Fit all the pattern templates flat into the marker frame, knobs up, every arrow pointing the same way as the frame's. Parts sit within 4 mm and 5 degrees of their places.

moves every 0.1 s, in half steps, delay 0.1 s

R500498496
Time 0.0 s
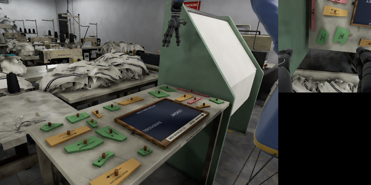C519 R560514574500600500436500423152t500408677i515590678m485590678e672422553

B500502500
B502508500
B504516500
B506525500
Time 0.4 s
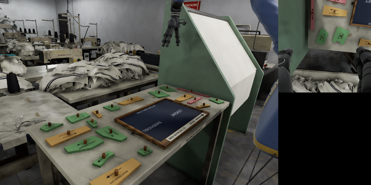C519 R558514573499600500436499423152t500408677i515590678m485590678e670422552

B507533500
B509540499
B510546500
B511552500
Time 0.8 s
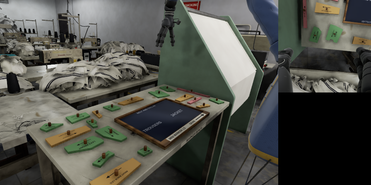C519 R546514563500600500436500423152t500408677i515590678m485590678e659422543

B513558500
B514562500
B515566500
B515568500
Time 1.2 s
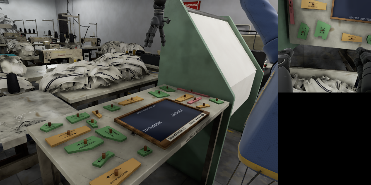C519 R525514547500600500436500423152t500408677i515590678m485590678e640422528

R502496498 B515569499
B515570499
B515569500
B515567500
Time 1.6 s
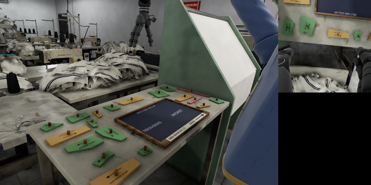C519 R502514529500600500436500423152t500408677i515590678m485590678e616422510

B515564500
B514561500
B512556500
B511551500
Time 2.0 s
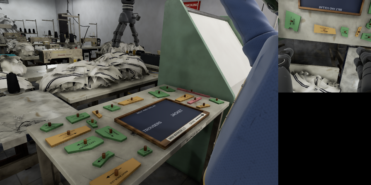C519 R479514512500600500436500423152t500408677i515590678m485590678e594422492

B510545500
B508537500
B506530500
B505522500
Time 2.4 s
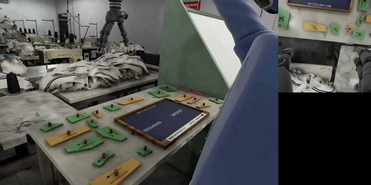C519 R465514500500600500436500423152t500408677i515590678m485590678e578422480

B503514500
hold
hold
hold
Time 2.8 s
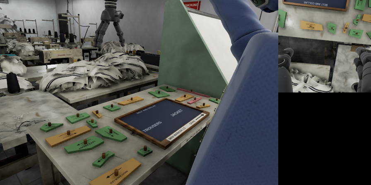C519 R461514497500600500436500423152t500408677i515590678m485590678e573422476

R503500482
R507504462500500498500
R519508435
R528512412498502498500
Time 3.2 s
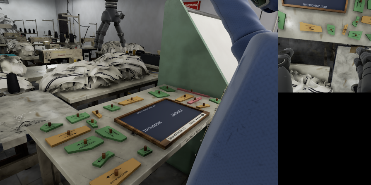C519 R462515492500600500436500423152t500408677i515590678m485590678e574422476

R535516400496502496500e519502511
R535518396494502496500e514500507
R532518392494502496500
R534518392496502496500
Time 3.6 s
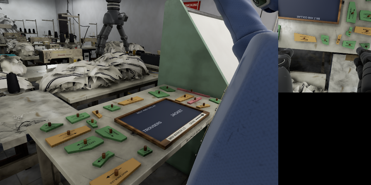C519 R469519471503600498435500424152t500408677i515590678m485590678e579422478

R535518396496500496500
R533518396494500496500e501508510
R533518394494502496500e497508508
R534518392494502496500e491510509
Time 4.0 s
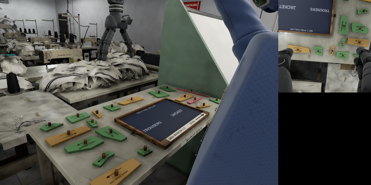C519 R477523449505600496434500425152t500408677i515590678m485590678e581422479

R533518394494502496500e487512511
R533518394494502496500e483514511
R533520394494502496500e479516511
R533520394494502496500e475516508
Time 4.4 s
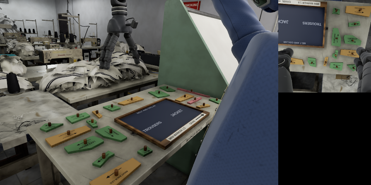C519 R484528427508599494433501426152t500408677i515590678m485590678e578423480

R533518394494502496500e472516506
R533518394494502496500e468518506
R533518396494500496500e464518503
R531518404494500496500e462518501
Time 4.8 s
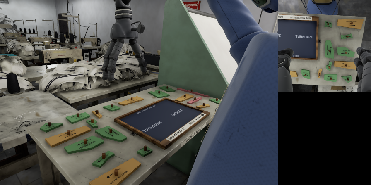C519 R491532405510599491432501427152t500408677i515590678m485590678e572425479

R521512429494502496500e470516502
R513506457e482512505
R506502478
hold
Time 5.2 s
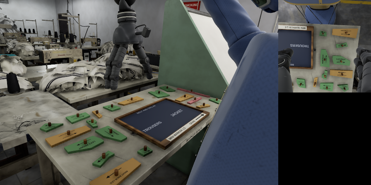C519 R495534392512599489432501427152t500408677i515590678m485590678e566427478

hold
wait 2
R500498496
R500496494
R499496492
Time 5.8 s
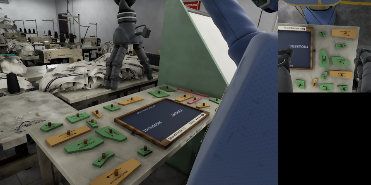C519 R495535391513598488432500427152t500408677i515590678m485590678e565428479

hold
hold
hold
hold
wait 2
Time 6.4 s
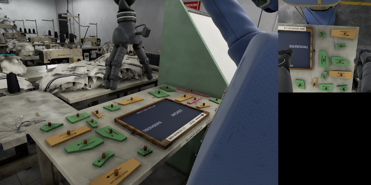C519 R495534391513598488432500427152t500408677i515590678m485590678e565428478

Re498498506
R500500498
Re495494508
Re493494508
Re491490507
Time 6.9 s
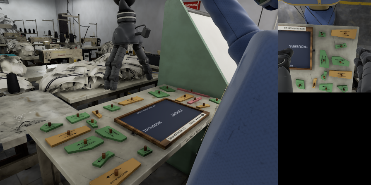C519 R495535391513598488432500427152t500408677i515590678m485590678e564427479

Re491492507
Re491490509
Re489490509
Re487490509
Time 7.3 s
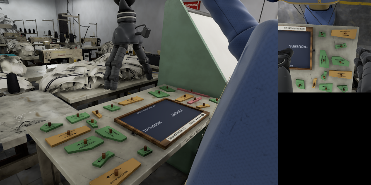C519 R495534391513598488432500427152t500408677i515590678m485590678e562424480

Re487488509
Re487486509
Re485486511
Re483484511
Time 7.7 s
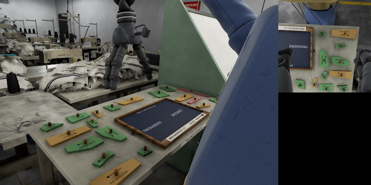C519 R495534391513598488432500427152t500408677i515590678m485590678e559421481

Re481484511
Re481482509
Re481482509
Re481482511
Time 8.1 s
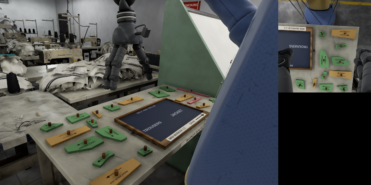C519 R495534391513598488432500427152t500408677i515590678m485590678e555417482

Re479482511
Re479482511
Re479482509
Re479484509
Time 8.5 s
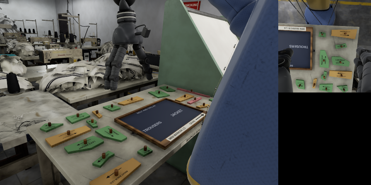C519 R495535391513598488432500427152t500408677i515590678m485590678e550413483

Re479484509
Re479484509
Re479484509
Re479484509
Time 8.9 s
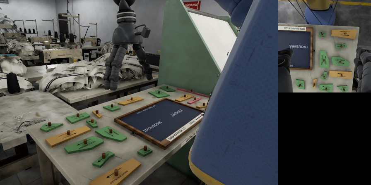C519 R495535391513598488432500427152t500408677i515590678m485590678e545409484

Re479484507
Re479484507
Re479486507
Re479486507
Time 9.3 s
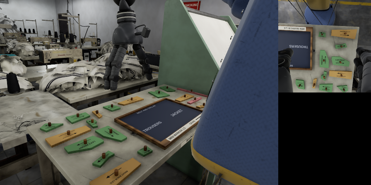C519 R495535391513598488432500427152t500408677i515590678m485590678e540405485

R500498496e479486507
Re479486507
Re481486507
Re481488507
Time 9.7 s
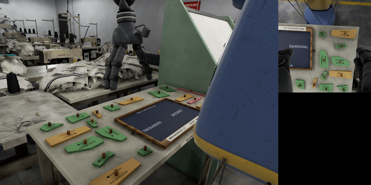C519 R495535391513598488432500427152t500408677i515590678m485590678e535401485

Re481488507
Re482488505
Re484490505
R500496496e486490505
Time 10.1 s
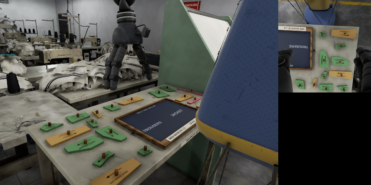C519 R495535391513598488432500427152t500408677i515590678m485590678e530398486

Re485490507
Re483490507
Re484490505
Re486492505
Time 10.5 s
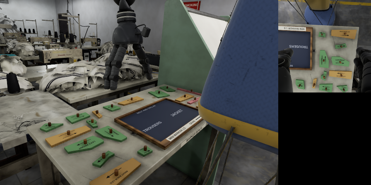C519 R495535391513598488432500427152t500408677i515590678m485590678e526396486

Re486492505
Re486490505
Re486490505
Re486492505
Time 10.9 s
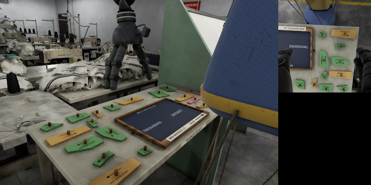C519 R495535391513598488432500427152t500408677i515590678m485590678e523393486

Re488492505
R500496496e488492505
R500496496e490494505
Re492494503
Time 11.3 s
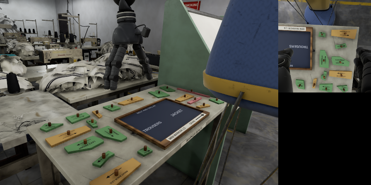C519 R495535391513598488432500427152t500408677i515590678m485590678e519391486

Re494496504
Re496496504
Re496496506
hold
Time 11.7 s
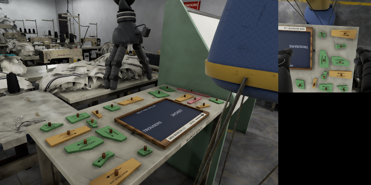C519 R495535391513598488432500427152t500408677i515590678m485590678e517390485

Re498498506
hold
Re500496504
R500498496
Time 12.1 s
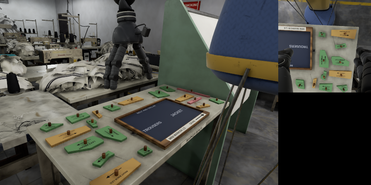C519 R495534391513599488432500427152t500408677i515590678m485590678e516389485

hold
hold
hold
R510500507
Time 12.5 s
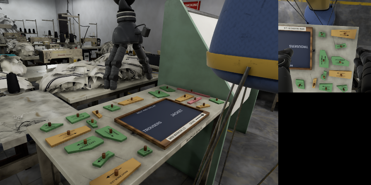C519 R495534391513599489432500427152t500408677i515590678m485590678e515389485

R521506519500498502500
R539514541502498504500
R558520558504500504500e545506549
R567524569504500504500e554506556
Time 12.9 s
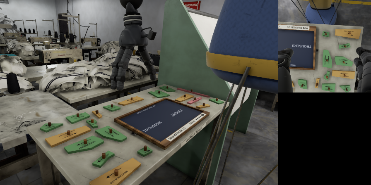C519 R501537398511599489432500427152t500408677i515590678m485590678e519390490

R569524571506500504500e560512558
R569526571506500504500e566518561
R569526571506500504500e572518561
R569524571506500504500e578518562
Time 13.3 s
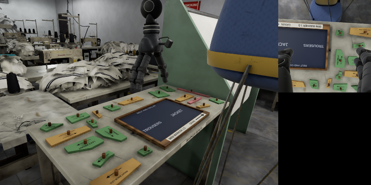C519 R516543414507599492432499427152t500408677i515590678m485590678e532393502

R569526571506500502500e584522562
R569526573506500502500e592522563
R571526571506500504500e598524559
R569524571506500504500e608524558
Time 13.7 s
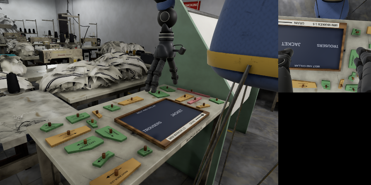C519 R531549430504600495432499427152t500408677i515590678m485590678e550397515

R569526571506500504500e619526554
R567524571506500504500e625524549
R562522564506500502500e623528543
R545516545504500502500e604532531
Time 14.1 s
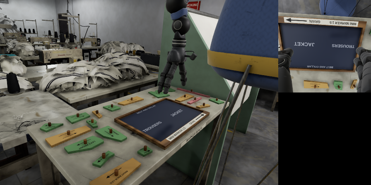C519 R546555446501600498432499427152t500408677i515590678m485590678e574403526

R526508526e575530519
R517498517e571530517
R519492517502500500500e589540518
R530486530e615536516
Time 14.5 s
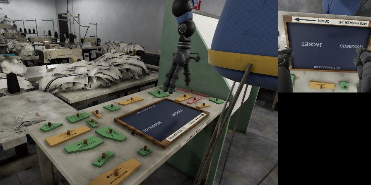C519 R552557453500600499432499426152t500408677i515590678m485590678e592409532

R541482541e626516509
R547478545e626492501
R551476552e627478491
R554474560e649484484
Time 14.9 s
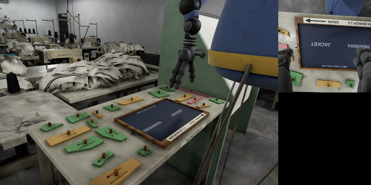C519 R561553462499600499432499427152t500408677i515590678m485590678e617412534

R558474562502500498500e662498479
R560474562e665518469
R560474562e661526461
R558474560e652536454
